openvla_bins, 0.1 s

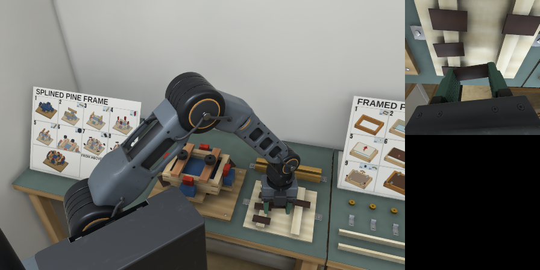R 216 209 1052, 5 79 61, 100 0 -9, 51. Base. Camera 882, -4 -79 -61

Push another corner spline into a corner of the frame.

107 124 127 128 113 118 111 128 128 128
